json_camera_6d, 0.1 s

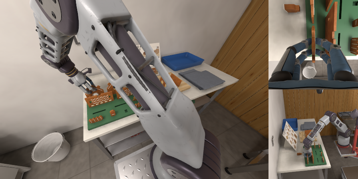R -284 0 604, 32 58 75, 38 65 -66, 3, tips 18 -9 147, 18 10 146, -18 10 147, -18 -9 146. Base. Camera 531, 0 -72 -69
{"arm": {"position": [-0.284, 0.000, 0.604], "rotation": [0.870, -0.494, 0.017, 0.380, 0.646, -0.662], "gripper": 0.003, "thumb": [0.018, -0.009, 0.147], "index": [0.018, 0.010, 0.146], "middle": [-0.018, 0.010, 0.147], "ring": [-0.018, -0.009, 0.146]}, "base": [0.000, 0.000, 0.000]}

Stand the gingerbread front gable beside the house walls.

{"arm": {"position": [-0.284, -0.008, 0.597], "rotation": [0.870, -0.492, 0.017, 0.379, 0.646, -0.662], "gripper": 0.000, "thumb": [0.018, 0.001, 0.143], "index": [0.018, -0.003, 0.141], "middle": [-0.018, -0.004, 0.141], "ring": [-0.018, 0.002, 0.141]}, "base": [0.000, 0.000, 0.000]}
